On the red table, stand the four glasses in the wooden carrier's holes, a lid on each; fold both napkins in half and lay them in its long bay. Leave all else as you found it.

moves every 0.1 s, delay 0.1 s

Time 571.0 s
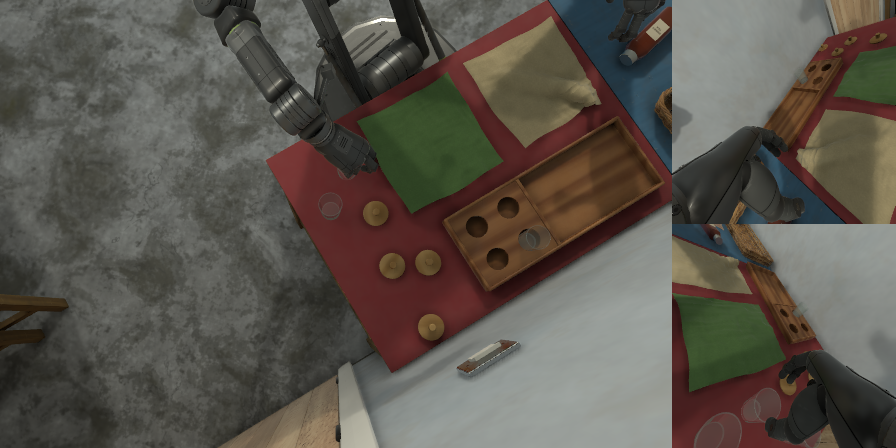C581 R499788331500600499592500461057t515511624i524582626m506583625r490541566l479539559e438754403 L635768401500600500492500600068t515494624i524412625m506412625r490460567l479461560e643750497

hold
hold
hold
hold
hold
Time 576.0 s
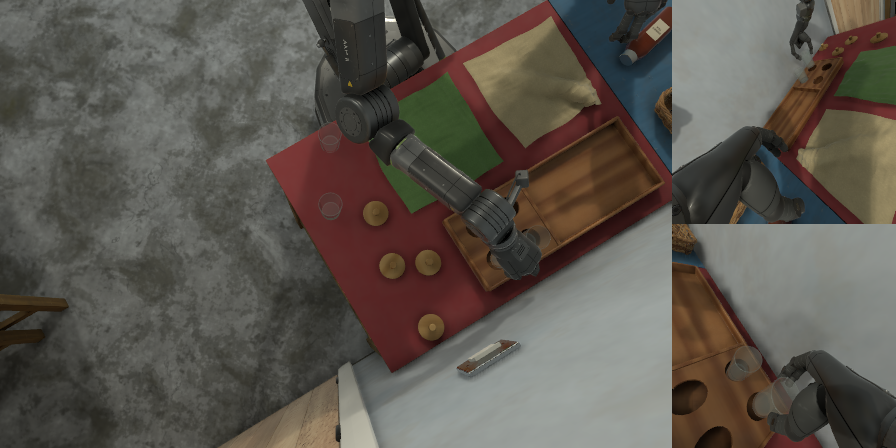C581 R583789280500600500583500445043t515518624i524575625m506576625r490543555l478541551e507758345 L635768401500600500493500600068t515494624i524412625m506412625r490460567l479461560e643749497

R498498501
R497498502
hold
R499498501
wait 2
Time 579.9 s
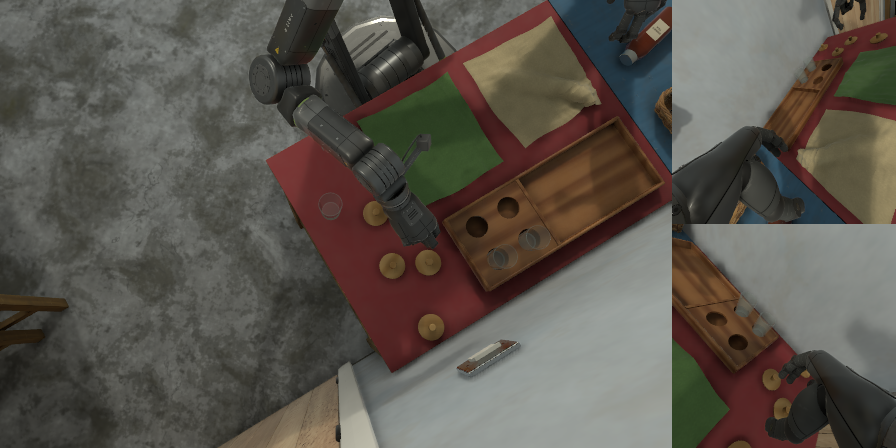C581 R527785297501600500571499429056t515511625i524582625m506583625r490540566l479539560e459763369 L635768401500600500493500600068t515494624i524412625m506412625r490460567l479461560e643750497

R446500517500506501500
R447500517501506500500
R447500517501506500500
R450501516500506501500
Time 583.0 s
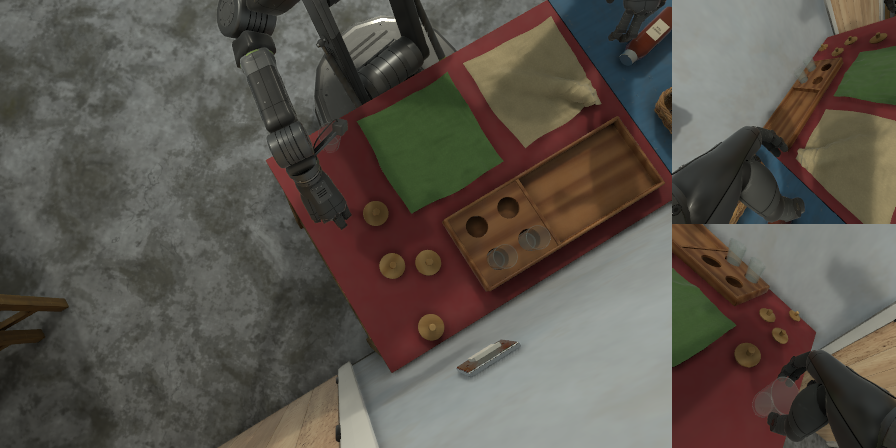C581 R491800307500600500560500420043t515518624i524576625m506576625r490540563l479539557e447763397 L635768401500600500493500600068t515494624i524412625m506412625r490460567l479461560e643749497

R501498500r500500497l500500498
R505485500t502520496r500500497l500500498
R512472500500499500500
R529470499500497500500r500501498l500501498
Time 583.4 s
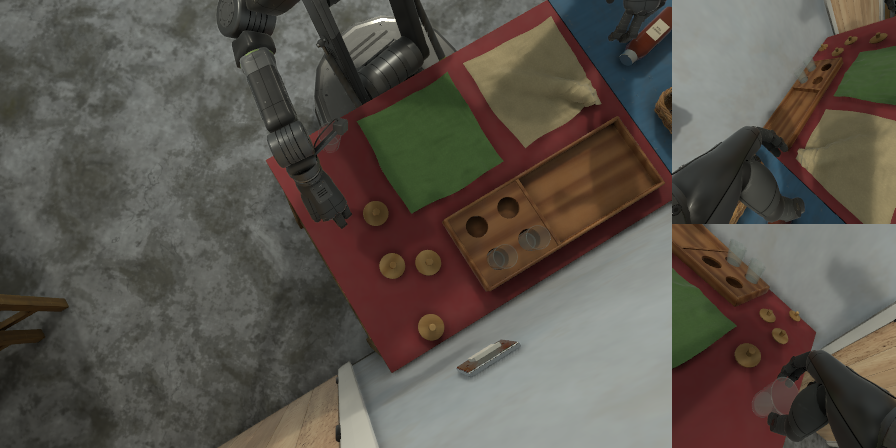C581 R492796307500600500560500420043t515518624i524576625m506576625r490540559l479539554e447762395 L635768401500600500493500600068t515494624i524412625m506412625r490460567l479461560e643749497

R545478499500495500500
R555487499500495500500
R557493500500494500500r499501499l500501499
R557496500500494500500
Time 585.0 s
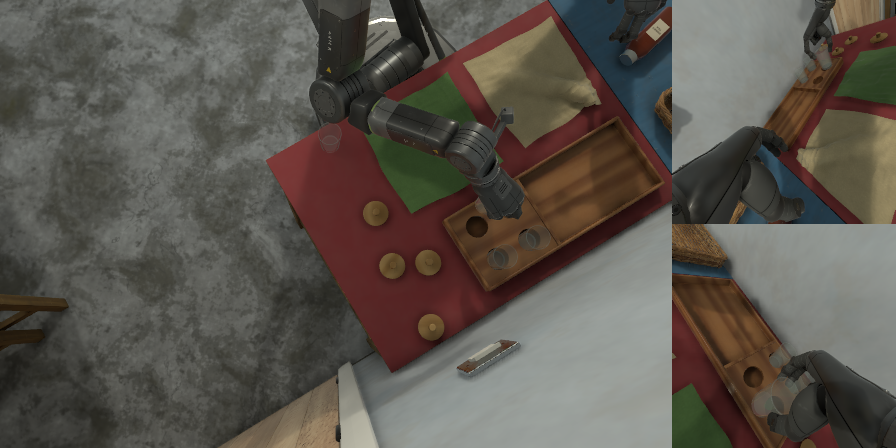C581 R581785309499600500582501442043t515518624i524576625m506576625r490542556l478542551e501768357 L635768401500600500492500600068t515494624i524412625m506412625r490460567l479461560e643749497

R522509501
R509508500500499499500
R503503500
R500500500
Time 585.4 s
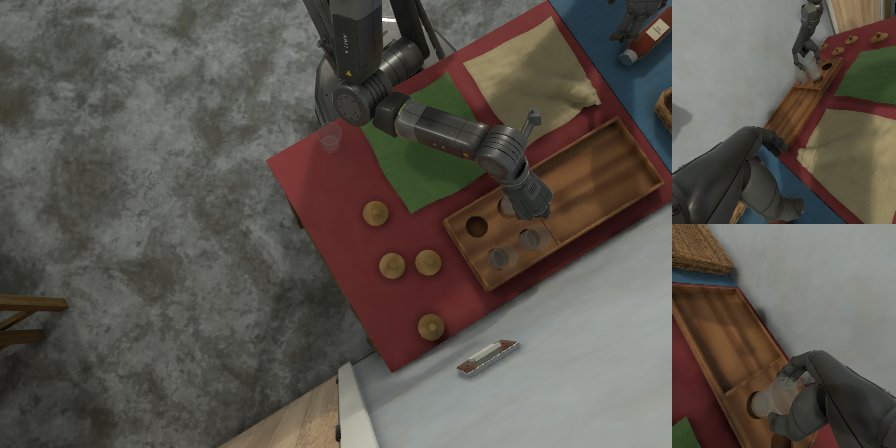C581 R590788309500600500584500445043t515518624i524576625m506576625r490542556l478542551e506768357 L635768401500600500493500600068t515494624i524412625m506412625r490460567l479461560e643749497

hold
hold
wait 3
R498499501
R497498501
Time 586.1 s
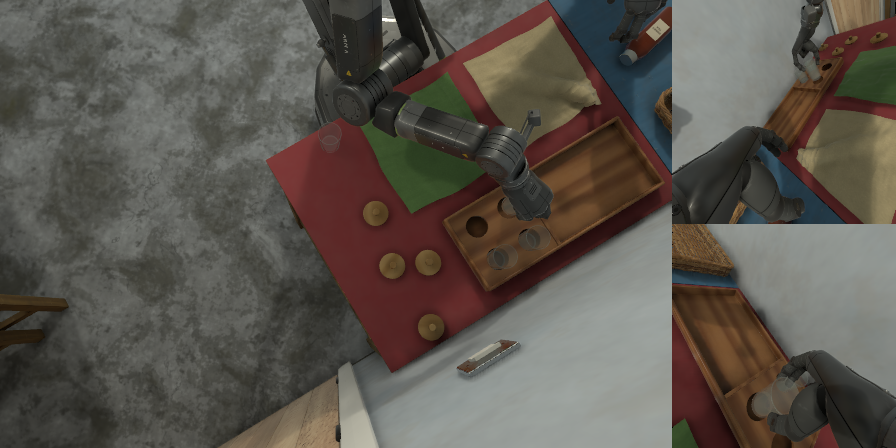C581 R590788309500600500584500445043t515518624i524576625m506576625r490542556l478542551e506768357 L635768401500600500493500600068t515494624i524412625m506412625r490460567l479461560e643749497

hold
hold
hold
R500508500
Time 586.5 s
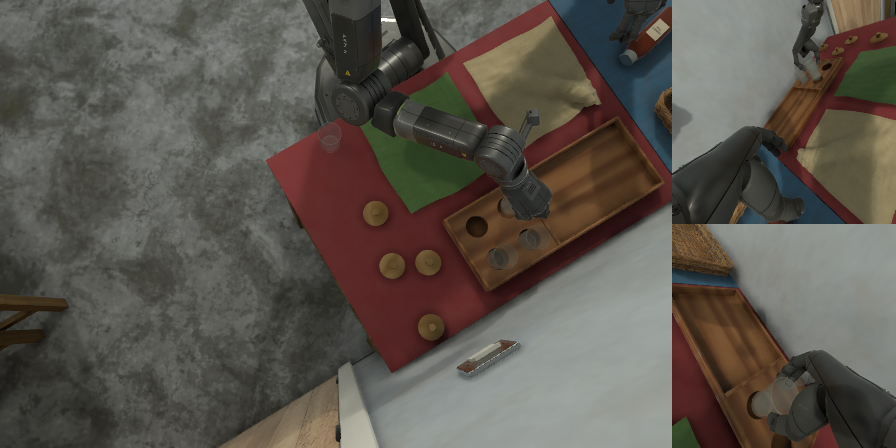C581 R589788309500600500584500445043t515518624i524576625m506576625r490542556l478542551e505768357 L635768401500600500493500600068t515494624i524412625m506412625r490460567l479461560e643749497

R500516499
R500520500
R500518500
R499514500
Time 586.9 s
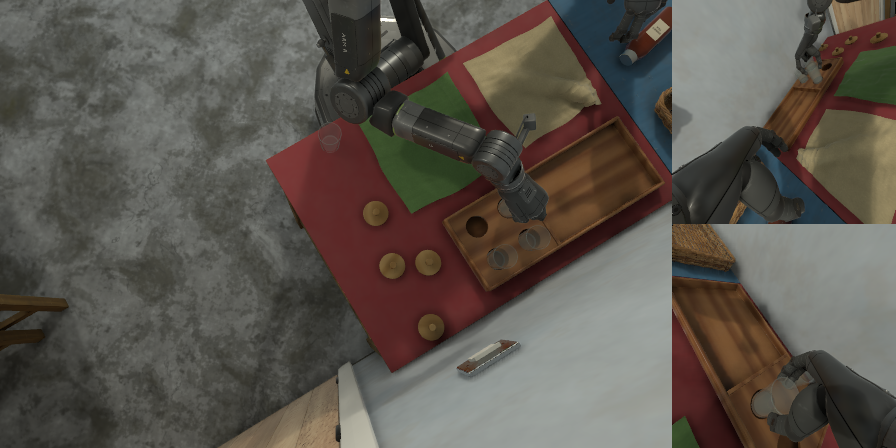C581 R590796309500600500584500445043t515518624i524576625m506576625r490542556l478542551e504769359 L635768401500600500493500600068t515494624i524412625m506412625r490460567l479461560e643749497

R499509500
hold
hold
hold
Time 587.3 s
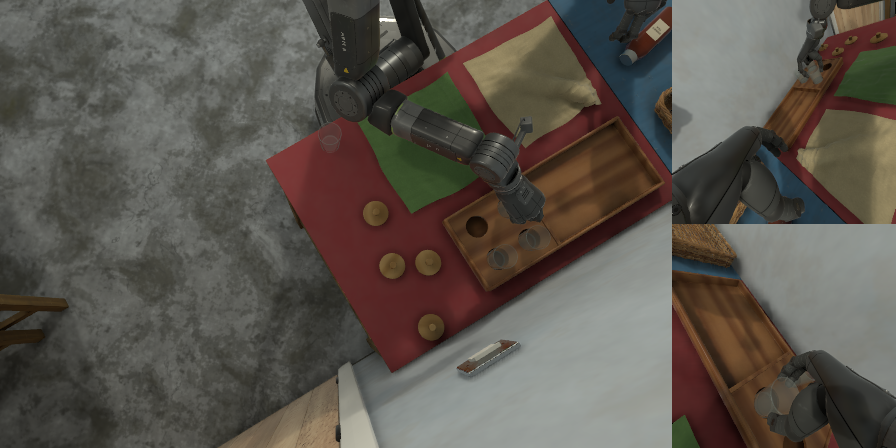C581 R590798309500600500584500445046t515516625i525577625m506577625r490542556l478542551e504770360 L635768401500600500493500600068t515494624i524412625m506412625r490460567l479461560e643749497

Rt501515497i499492499m500493498r500501500
R499500500t500505500i500497500m500497500
Rt500499500i500501500m500501500r500499500
R499499500t500499500i500501500m500501500r500499500
Rt500499500i500502500m500502500
Rt500498500i500502500m500502500
Rt500495500i500505500m500505500r500500501l500499501
Rt500496500r500498503
Ri499503500r500499506l501498505
R500496500r500499504l501499504
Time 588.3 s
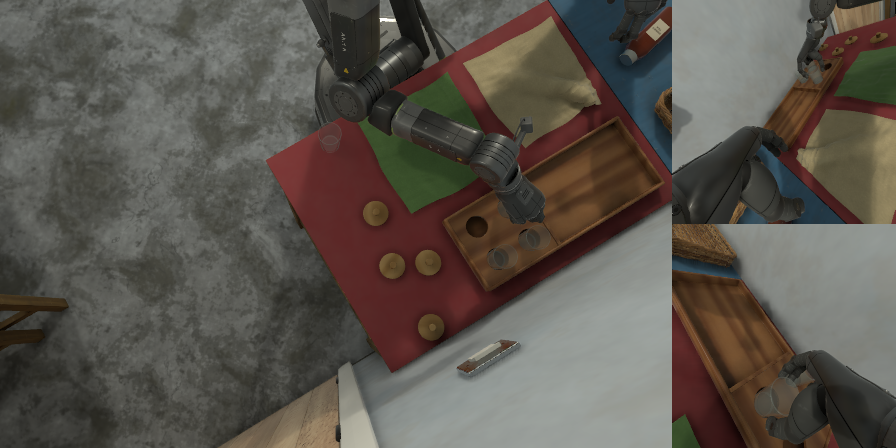C581 R589798309500600500584500445056t515511625i525582625m507582625r490540558l478541552e504770360 L635768401500600500493500600068t515494624i524412625m506412625r490460567l479461560e643749497

R500482500r500500503l501499506
R496468501r500500502e504496494
R481468507500499500500r500500502l500499503
R465479515500498500500r500500502
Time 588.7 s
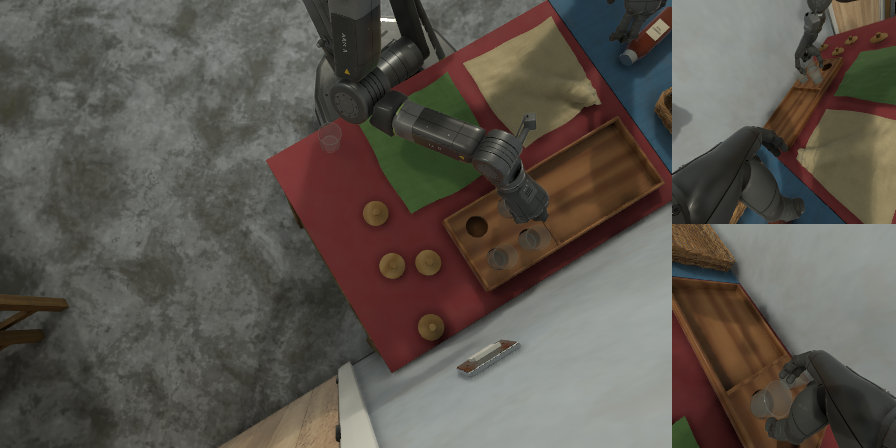C581 R588789309501600500584499445057t515511625i524582625m507582625r490540563l479539558e503769359 L635768401500600500493500600068t515494624i524412625m506412625r490460567l479461560e643749497

R453489519500498501500r500500502l500500501
R449496520500497501500r500500502
R447499521501497500500
R447500521501497500500
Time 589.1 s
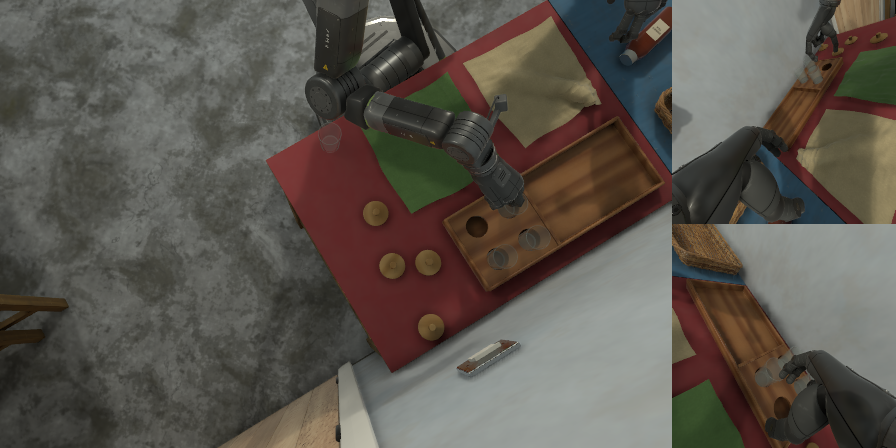C581 R569785317500600499586500448057t515511625i524582625m507582625r490540565l478539559e484770364 L635768401500600500493500600068t515494624i524412625m506412625r490460567l479461560e643749497

R447500521
R448500521500498500500e450492527
R448500521500497500500e451489531
R448501521501497501500e452485534
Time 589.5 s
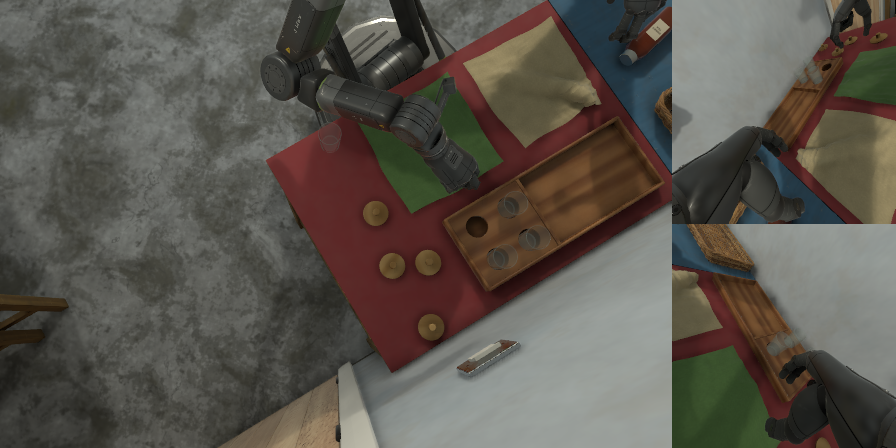C581 R547785325501600499587499451057t515511625i524582625m507582625r490540566l479539560e462767375 L635768401500600500493500600068t515494624i524412625m506412625r490460567l479461560e643750497

R448500520501497501500e454482537
R449500520500497501500
R449500520500497500500
R449500521
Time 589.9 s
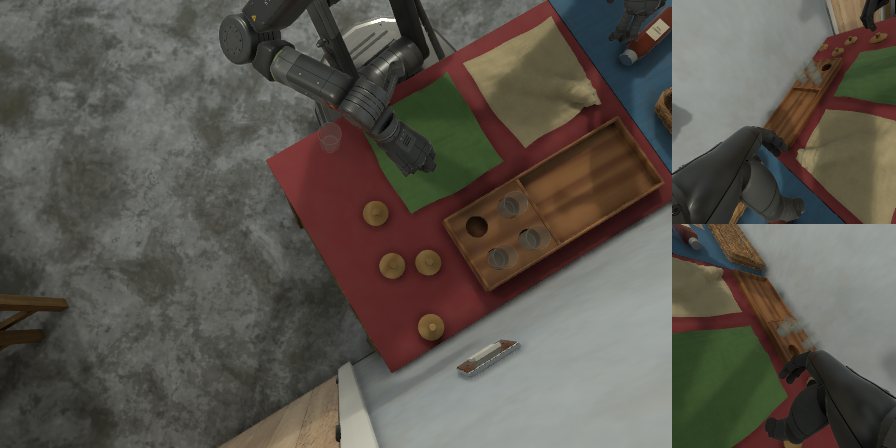C581 R525785334500600499589499455057t515511625i524582625m507582625r490540566l479539560e443759392 L635768401500600500493500600068t515494624i524412625m506412625r490460567l479461560e643750497

R449500520501498501500e475475550
R448501520501497501500e480474550
R450501519500497501500e487475549
R451502519500498501500e501487549
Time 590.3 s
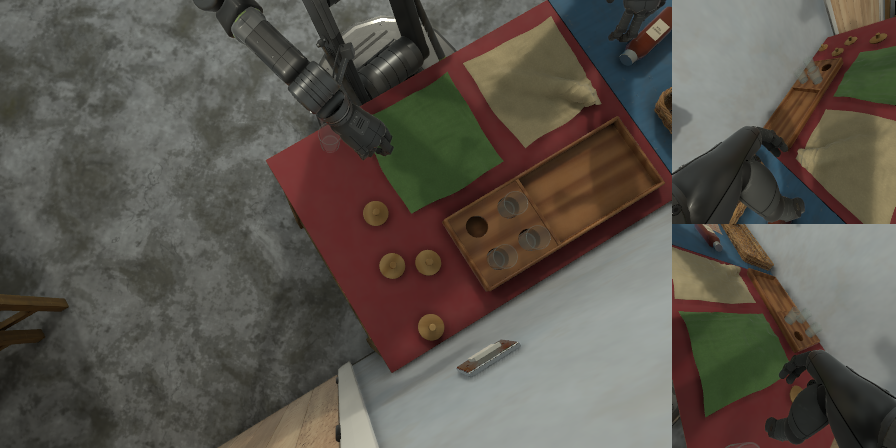C581 R506785341501600500591499458057t515511625i524582625m507582625r490540566l479539560e435750408 L635768401500600500493500600068t515494624i524412625m506412625r490460567l479461560e643749497

R465506514500498501500e514503537
R479511508e518512523
R492509503e512509510
R497505500
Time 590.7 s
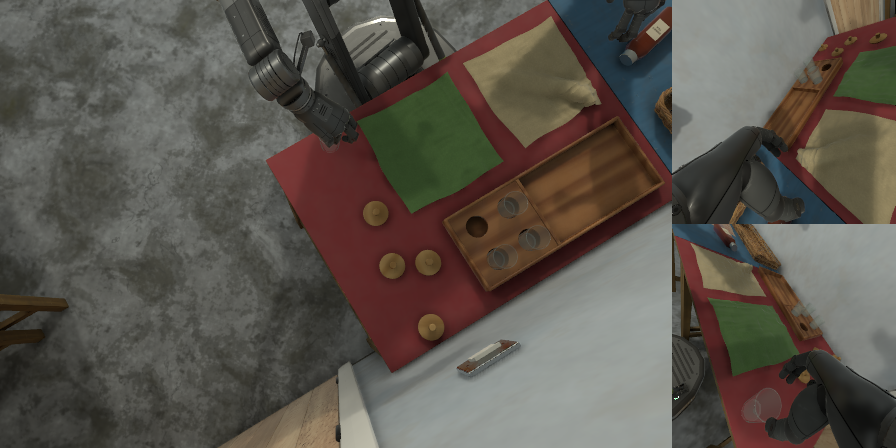C581 R489788347500600499592500460057t515511625i524582625m507582625r490540566l479539560e439750425 L635768401500600500492500600068t515494624i524412625m506412625r490460567l479461560e643750496

hold
hold
hold
hold
hold
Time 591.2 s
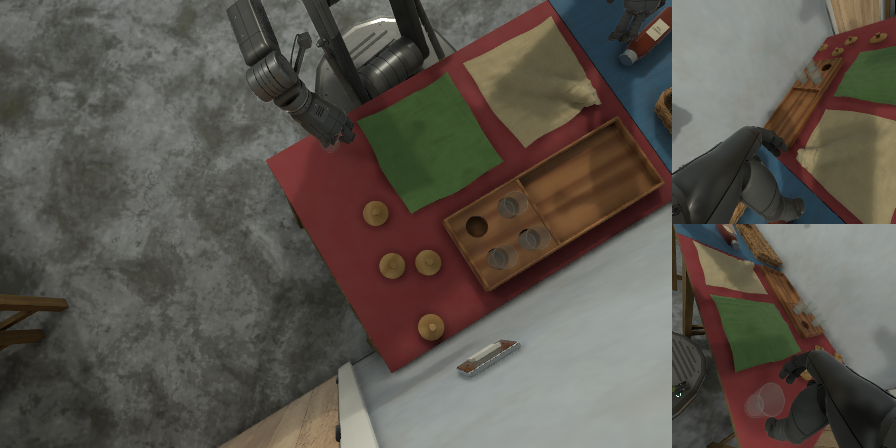C581 R489789347500600499592500460057t515511625i524582625m507582625r490540566l479539560e440750425 L635768401500600500493500600068t515494624i524412625m506412625r490460567l479461560e643750497

R502500499
R503500499
hold
hold
R501499499
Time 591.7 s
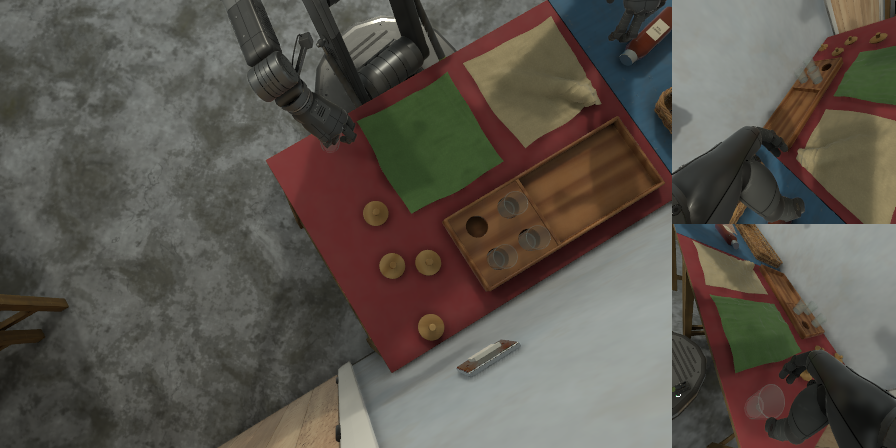C581 R489789347500600499592500460057t515511625i524582625m507582625r490540566l479539560e440750425 L635768401500600500493500600068t515494624i524412625m506412625r490460567l479461560e643750497

hold
R501503499
R501512498
R500519498
R500522499
R501519499t500504500i500496500m500495500
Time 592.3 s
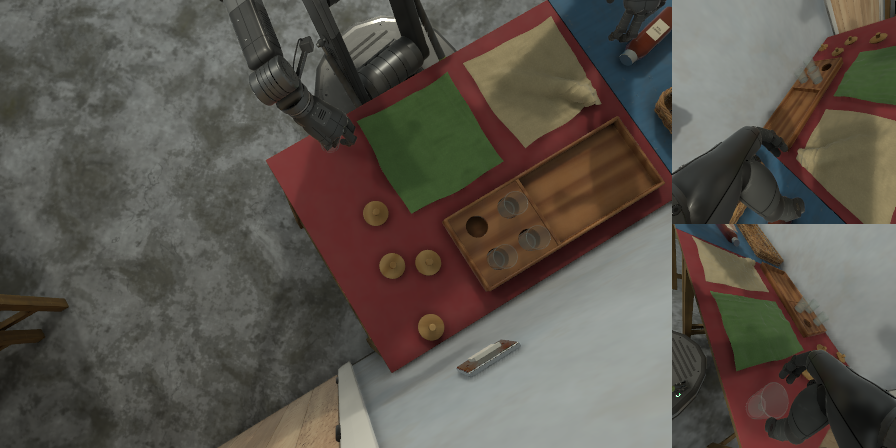C581 R489795347500600499592500460057t515511625i524582625m507582625r490540566l479539560e441752426 L635768401500600500493500600068t515494624i524412625m506412625r490460567l479461560e643750497

R501513499t500510500i500490500m500490500
R501506499t500508500i500492500m500493500
Ri500498500m500498500
Rt501512498i499497499m500497498r500501498l500500498
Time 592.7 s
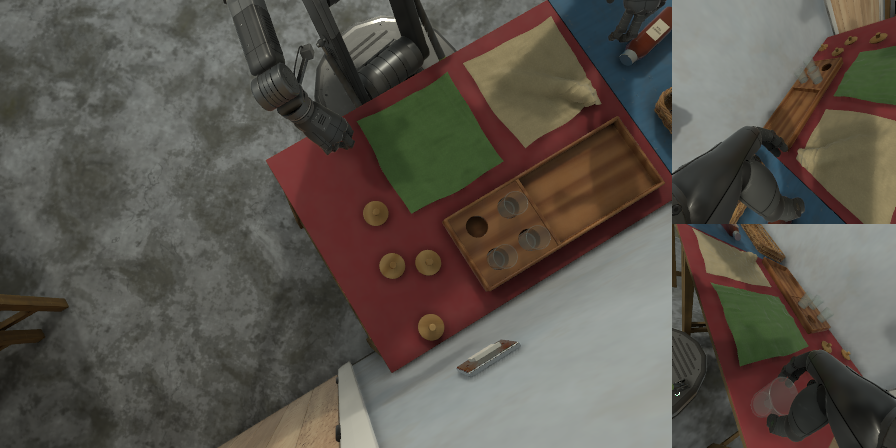C581 R490800347500600499592500460045t515515625i524576626m507576625r490540566l479539560e442753426 L635768401500600500493500600068t515494624i524412625m506412625r490460567l479461560e643750497

Rt502520496i499493498m500493497r500500497l501500497
Ri499492499m499492498r500500497
Rt501520496i499489499m499489498r500500497l501501497
Rt501519496r500500497
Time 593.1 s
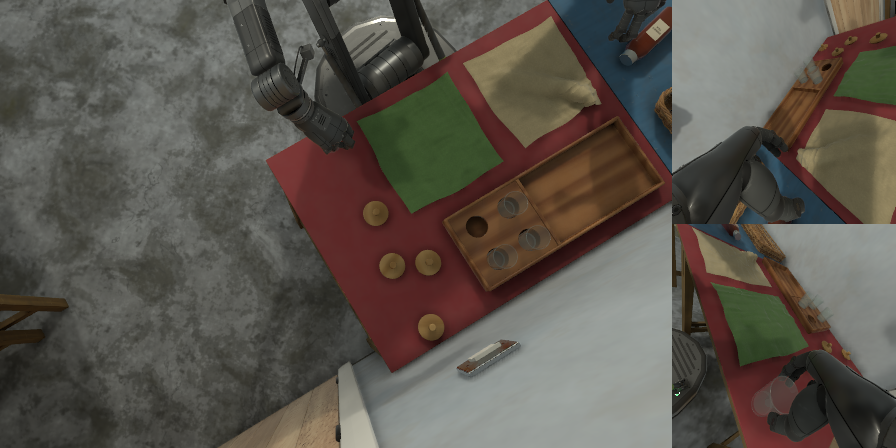C581 R489800347500600499592500460043t515518624i523577625m506576625r490540563l479539557e442753426 L635768401500600500493500600068t515494624i524412625m506412625r490460567l479461560e643750497

R502495499i499488498r500500497l500500498
R505482497r500500497l500500498
R513472491
R527473483r500501498l500501498
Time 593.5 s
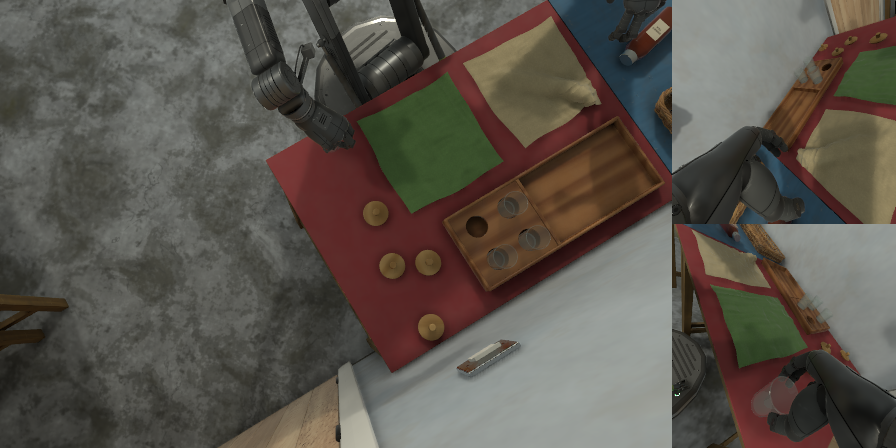C581 R491795346500600499592500460043t515518624i523576625m506575625r491540559l479540554e441753423 L635768401500600500493500600068t515494624i524412625m506412625r490460567l479461560e643750497

R539480476e503517455
R545489472e510521449
R547494471t500520496i499490498r499501499l500501499e515520448
R547496471e519517448
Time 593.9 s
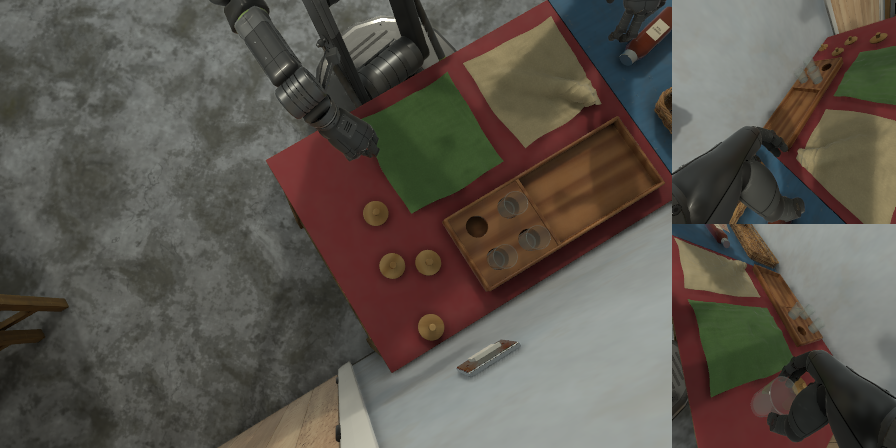C581 R507788336499600500592501460043t515518624i523576625m506575625r491541557l479541552e444760402 L635768401500600500492500600068t515494624i524412625m506412625r490460567l479461560e643750497

R546497472500500499500e522515450
R546497472r500501499e526513451
R547496472e531511452
R546496472e534508456
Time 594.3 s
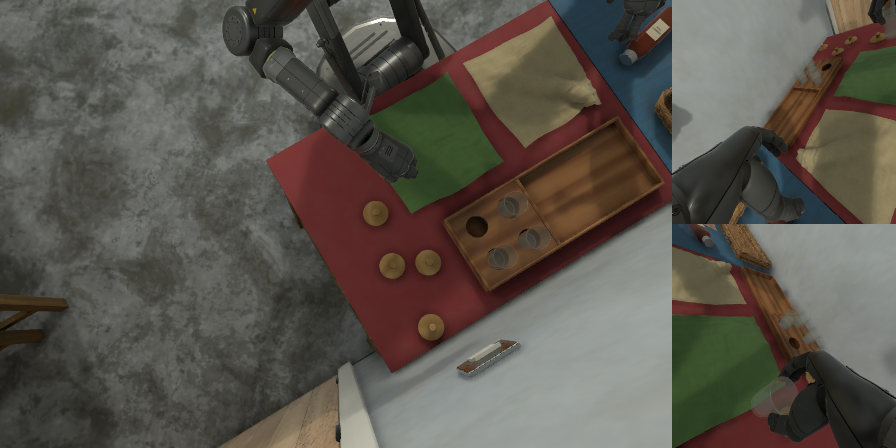C581 R527787325500600500592500460043t515518624i523576625m506575625r490542556l478542551e455766382 L635768401500600500493500600068t515494624i524412625m506412625r490460567l479461560e643750497

R547496472e537506459
R546497472e539505463
R546496472e541503466
R546496473e543500469
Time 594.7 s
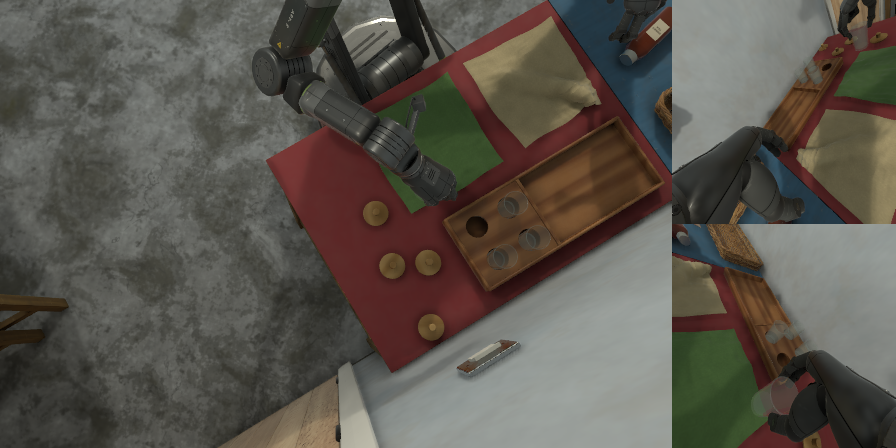C581 R546786313500600500592500460043t514518624i523576625m506575625r490542556l478542551e472768365 L635768401500600500493500600068t515494624i524412625m506412625r490460567l479461560e643750497

R547496473e544497471
R546497472e545495474
R541499476
R528505484
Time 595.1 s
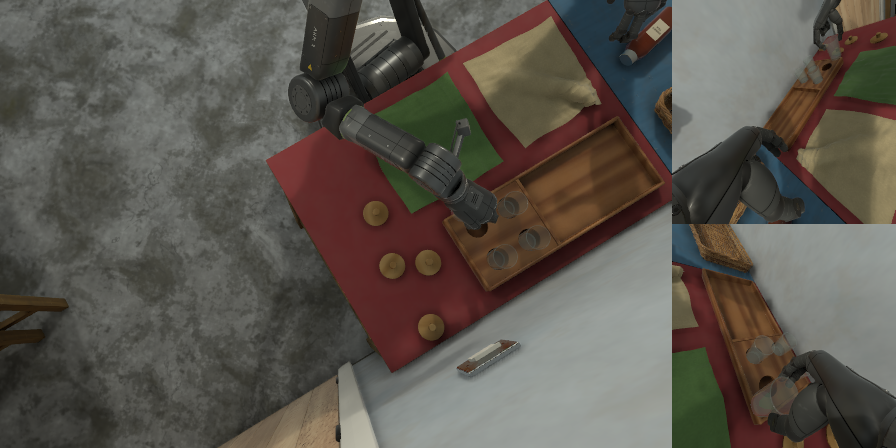C581 R566785302500600500592501460043t514518624i523576625m506575625r490542556l478542551e491766354 L635768401500600500492500600068t515494624i524412625m506412625r490460567l479461560e643750497

R514509492
R505506497
R501502499
hold
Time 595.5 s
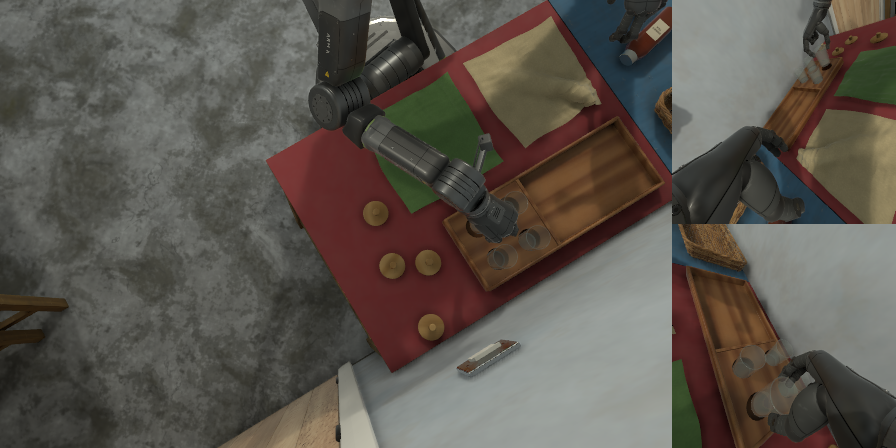C581 R572788298500600500592500460043t514518624i523576625m506575625r490542556l478542551e494766353 L635768401500600500493500600068t515494624i524412625m506412625r490460567l479461560e643750497

hold
hold
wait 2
R499499501
R498499501
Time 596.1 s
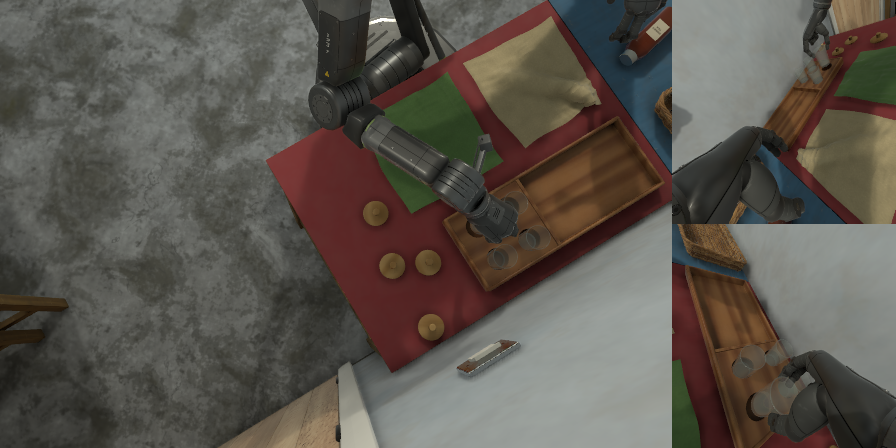C581 R572788298500600500592500460043t514518624i523576625m506575625r490542556l478542551e494766354 L635768401500600500493500600068t515494624i524412625m506412625r490460567l479461560e643750497

R498498501
hold
hold
R499508500
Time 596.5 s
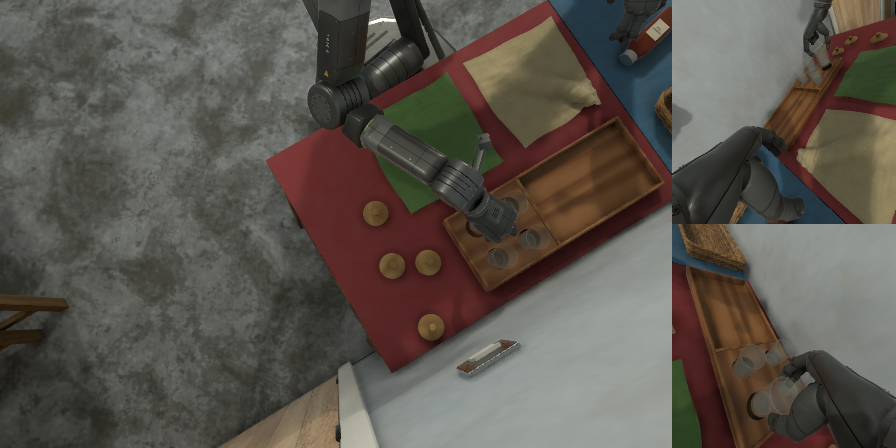C581 R572788298500600500592500460043t514518624i523576625m506575625r490542556l478542551e494766354 L635768401500600500493500600068t515494624i524412625m506412625r490460567l479461560e643750497

R499516499
R500520500
R500517500
R500515501
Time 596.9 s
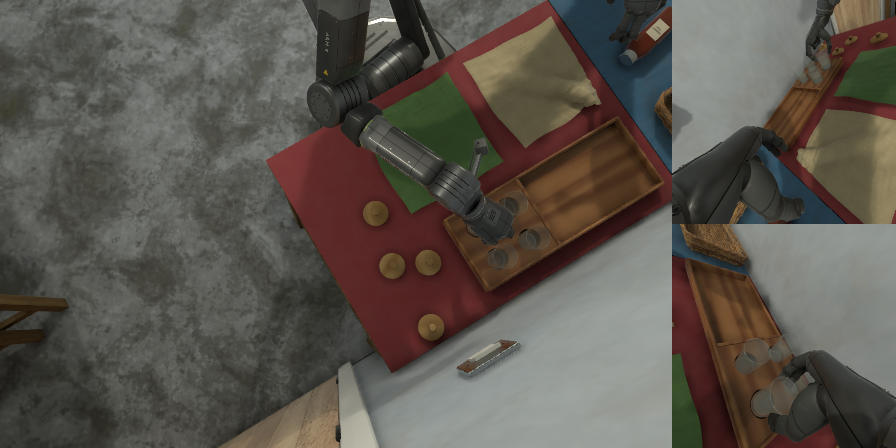C581 R572795298500600500592500460043t514518624i523576625m506575625r490542556l478542551e493767355 L635768401500600500493500600068t515494624i524412625m506412625r490460567l479461560e643750497

R500510500
hold
hold
hold
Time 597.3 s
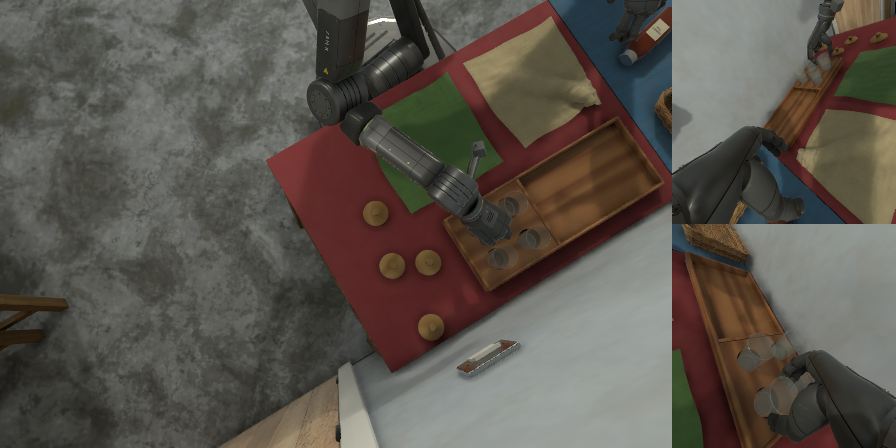C581 R572798298500600500592499460043t514518624i523576625m506575625r490542556l478542551e493768356 L635768401500600500493500600068t515494624i524412625m506412625r490460567l479461560e643750497

Rt500515497i500492499m501493498
Rt500505500i500497500m500498500
R499500501t500499500i500501500m500501500
R499499501t500499500i499501500m499501500
Rt500499500i500502500m500502500
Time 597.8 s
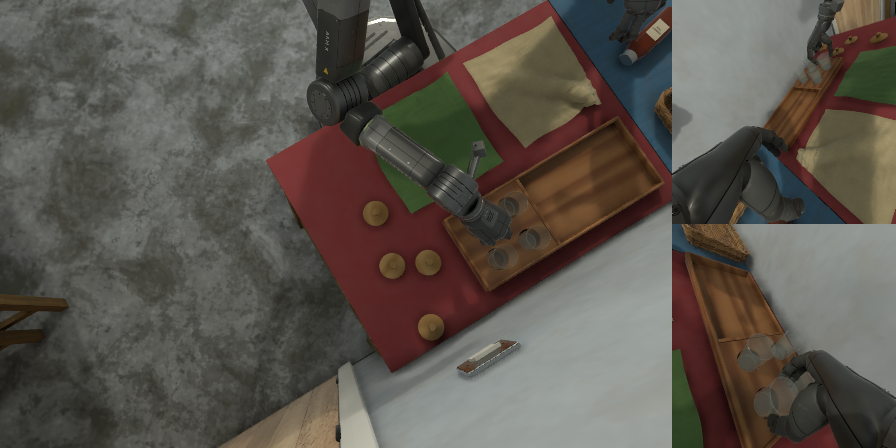C581 R571798298500600500592500460047t514515624i523577625m506577625r490542556l478542551e493768357 L635768401500600500493500600068t515494624i524412625m506412625r490460567l479461560e643750497

Rt500498500i500502500m500502500
Rt500495500i500506500m500505500r500499501l500499501
R500499500i500504500m500505500r500497503l500498504
Rr500498506l500499503
Rt501499500l501498503
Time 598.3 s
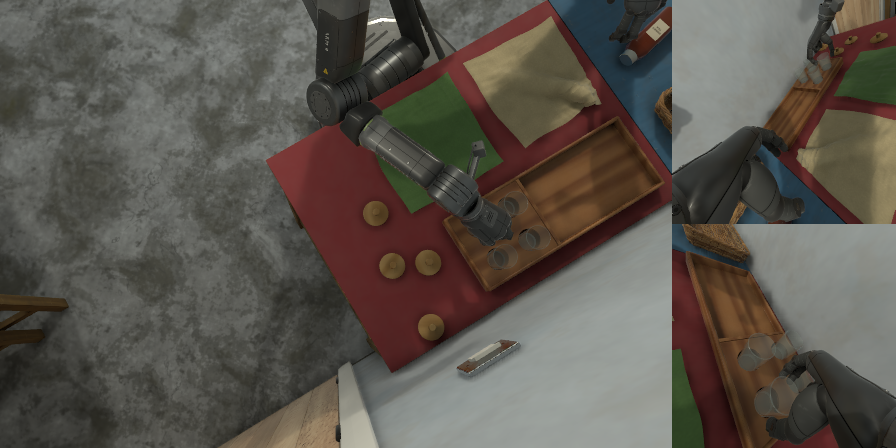C581 R571798298500600500592500460057t514511624i523582625m506582625r490540560l478540554e493768356 L635768401500600500493500600068t515494624i524412625m506412625r490460567l479461560e643750497

Rt501500500r500500503l501499504
Rr500500502
R500499500m501500500r500500502l500501503
Rr500500502l500500502
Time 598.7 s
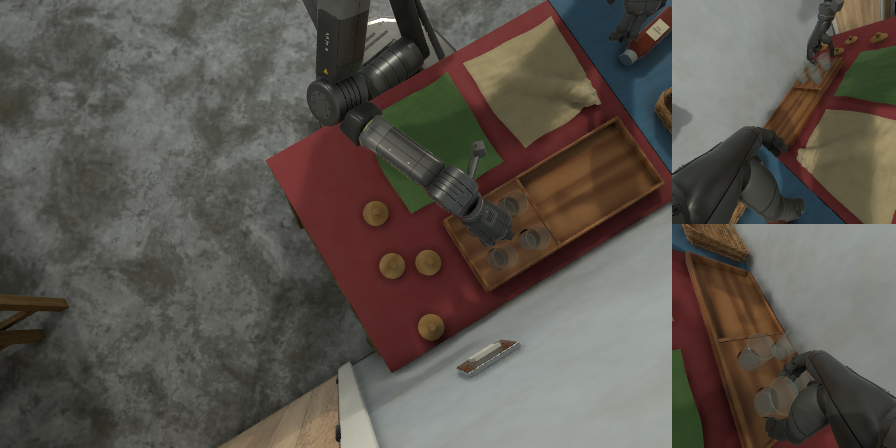C581 R572798298500600500592500460057t515511624i523582625m506583625r490540564l479539558e493768356 L635768401500600500493500600068t515494624i524412625m506412625r490460567l479461560e643750497

R500499500r500500502
Rr500500502
R500489500
R500473500
R491467494500502500500t500506500i500494500m500494500
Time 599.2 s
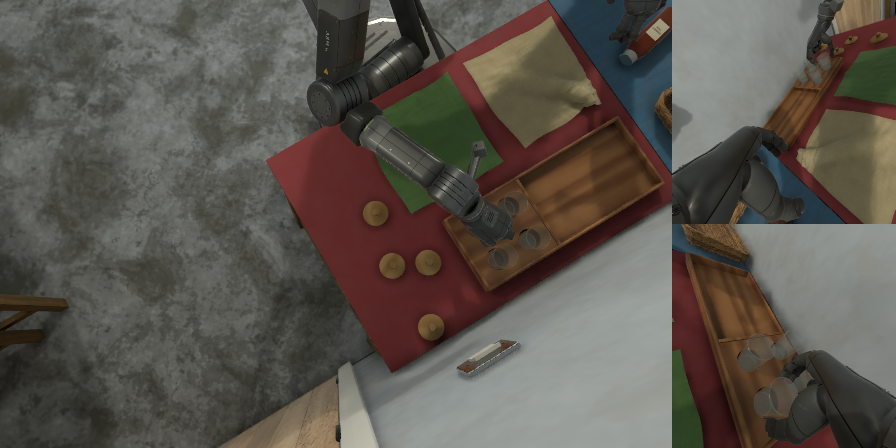C581 R572795298500600500592500460057t515511624i523582625m507582625r490540566l479539560e493767355 L635768401500600500493500600068t515494624i524412625m506412625r490460567l479461560e643750497

R475474483500507500500t500511500i500489500m500489500
R462488474500511500500t500512500i500488500m500488500
R456502470501512500500t500511500i500490500m500490500
R457515471501511500500t500503500i500495500m500495500e483499504
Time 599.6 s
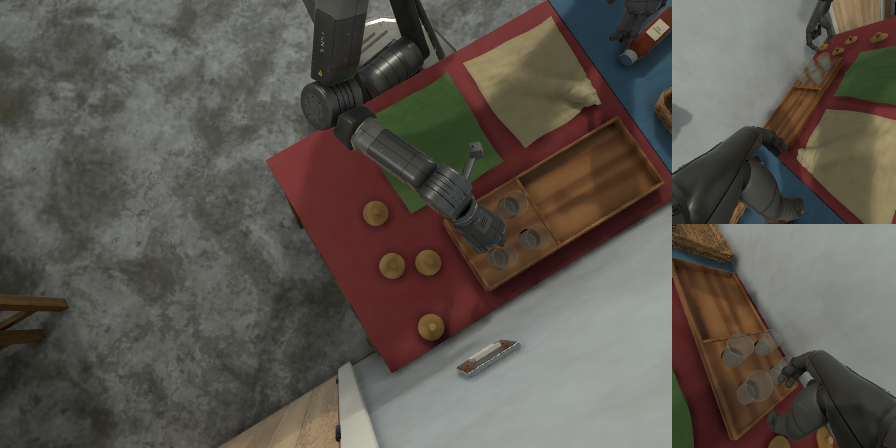C581 R561787290500600500587500450034t515522624i523571625m507571625r490540566l479539560e487764352 L635768401500600500493500600068t515494624i524412625m506412625r490460567l479461560e643750497

R461527473500510500500t500503500i500497500m500497500
R471531480499508500500
R482528488499506501500t500506498i500497499m500497499r500501498l500501499
R491519495t500501500i500499500m500499500r500501500l501500500
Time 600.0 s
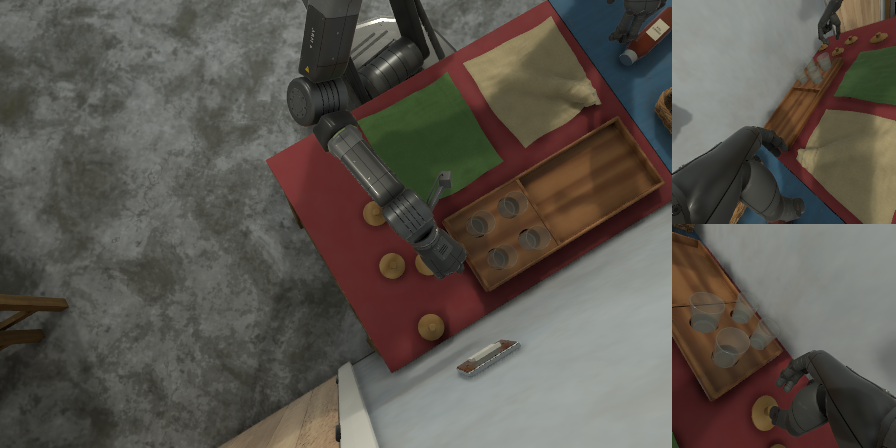C581 R546798280501600500579500439026t515526624i523566625m507566625r490540566l479539560e483765355 L635768401500600500493500600068t515494624i524412625m506412625r490460567l479461560e643749497

R497509498t500504500i500498500m500498500r500500499
R500503500t500499501i500501501m500501501r500500501l500500501
R501500500500500500500m500501500
hold
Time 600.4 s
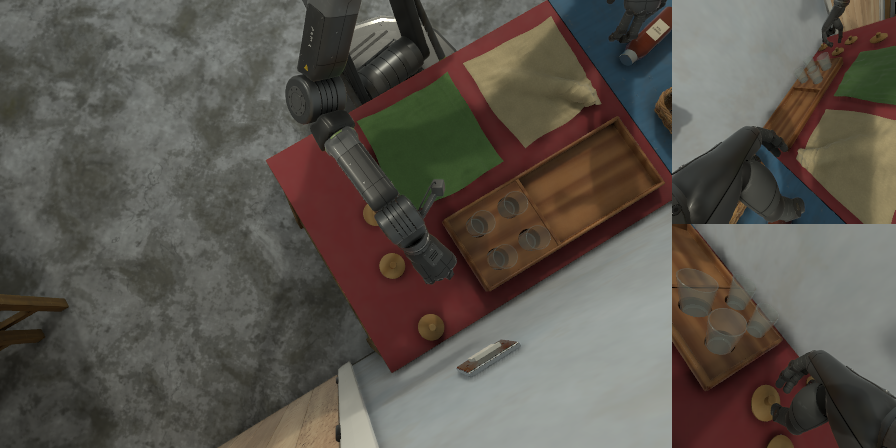C581 R545802279500600500579500438021t515529624i523565625m507565625r490540565l479539560e483765355 L635768401500600500492500600068t515494624i524412625m506412625r490460567l479461560e643749497

R500499501
R500499501
hold
R500500500
R500506500
R500512500
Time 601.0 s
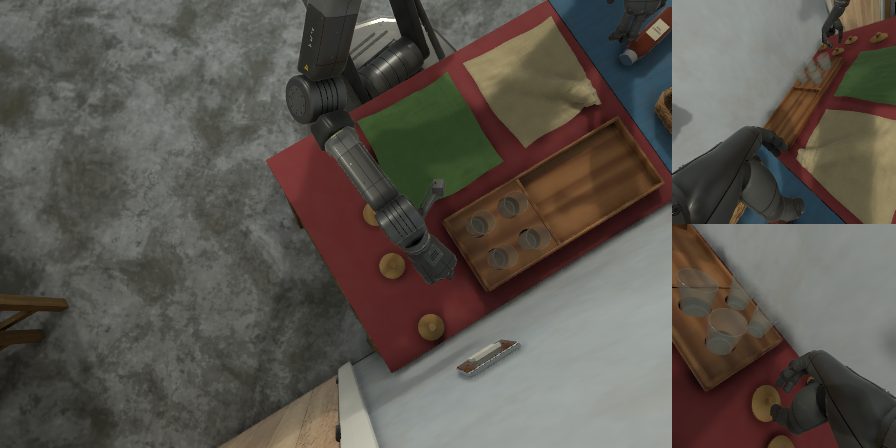C581 R545802278500600500578500438023t515528625i523566626m507566625r490541566l478539560e483765356 L635768401500600500493500600068t515494624i524412625m506412625r490460567l479461560e643749497

R500515500
R500514500t500503500i500496500m500497500
R500510501t500506500i500493500m500495500
R500505501i500493499
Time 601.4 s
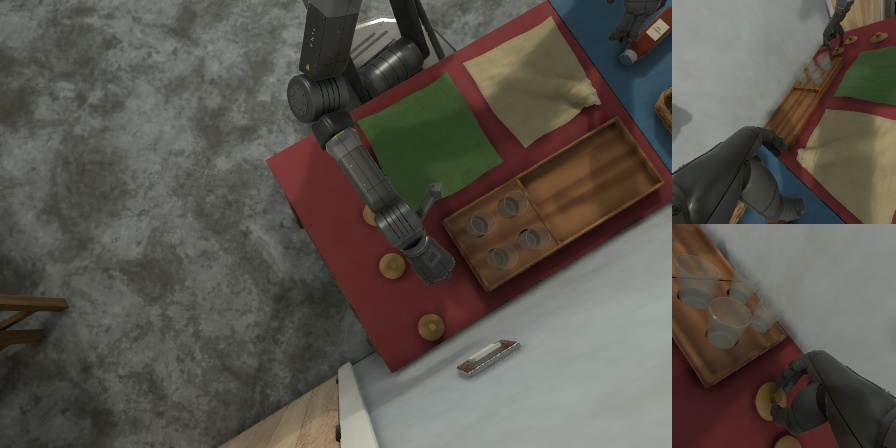C581 R545808278500600500579500438020t515529625i523564626m507564625r490541566l478539560e484766357 L635768401500600500493500600068t515494624i524412625m506412625r490460567l479461560e643749497

R500501500t500505500i500493499m500495500
Rt500505500i500494500m500495500
Rt500500499i501500500m500495500
Rt500503499i500499499m500499499
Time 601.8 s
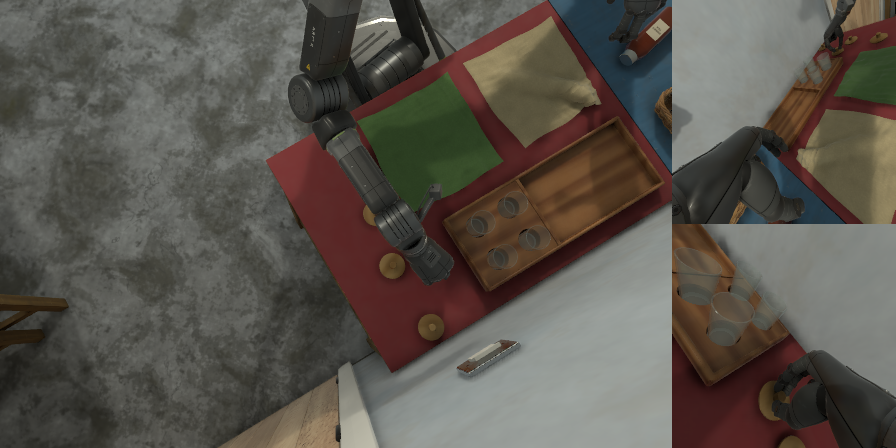C581 R545809278500600500579500438009t515534625i524557626m507559626r490541566l478539560e484766357 L635768401500600500493500600068t515494624i524412625m506412625r490460567l479461560e643749497

Rt501508498i499497499m499498499r500500499l500500499
Rt501511497i499496498m499498498r500500497l501500497
R500497501t500509497m500497498
R503483501i499495498m500496498r500500497l501500497
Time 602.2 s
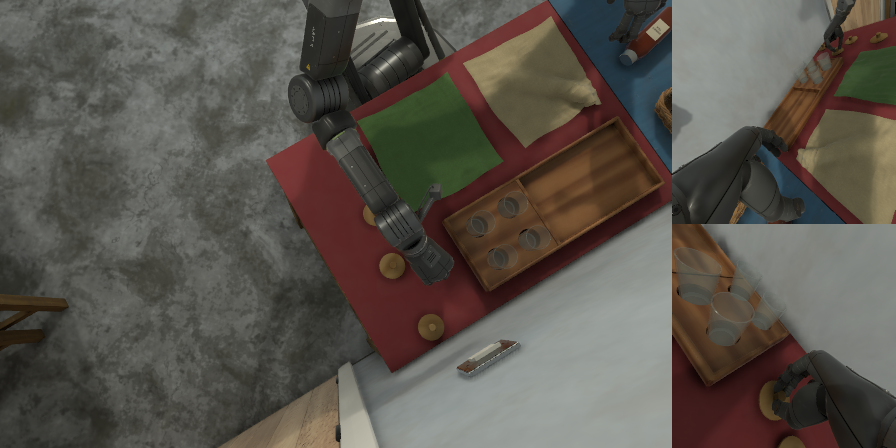C581 R545809278500600500579500438007t515535624i524557625m506559625r490541564l479539558e484766357 L635768401500600500493500600068t515494624i524412625m506412625r490460567l479461560e643749497

R508468502t500507498i499495499r500500497
R520460504r500500497l500500498
R532459507r500500497l500500498
R539459509
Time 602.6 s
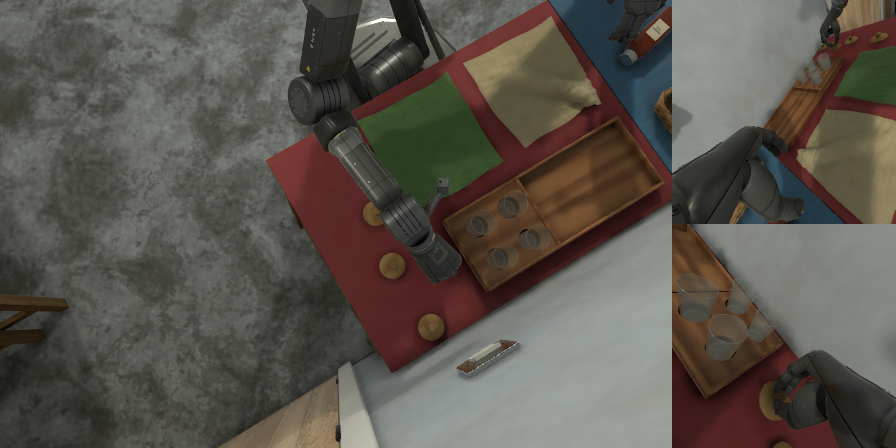C581 R551797280500600500578500438007t515535624i524556625m506559625r490540561l479539555e487764353 L635768401500600500493500600068t515494624i524412625m506412625r490460567l479461560e643749497

R541462509r500501497l500501498
R545472510
R550481511
R552490512r499501499l500501499
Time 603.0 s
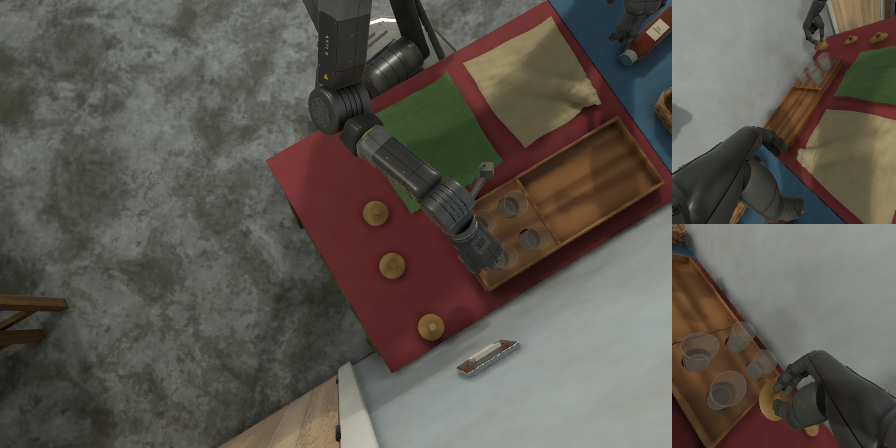C581 R569783284500600500578500438007t515535624i524556625m506559625r490541558l479540553e500762349 L635768401500600500493500600068t515494624i524412625m506412625r490460567l479461560e643749497

R554493512
R555495512
R551496511
R537502508
